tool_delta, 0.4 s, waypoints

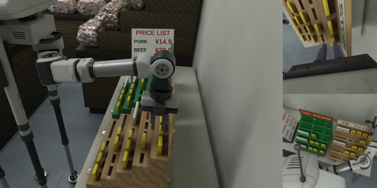R 69 473 546, 1 100 1, 99 -1 -11, 22. Base. Camera 783, 2 54 84, 100 -3 0

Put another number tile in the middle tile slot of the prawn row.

R484513524500499500500 B500500500
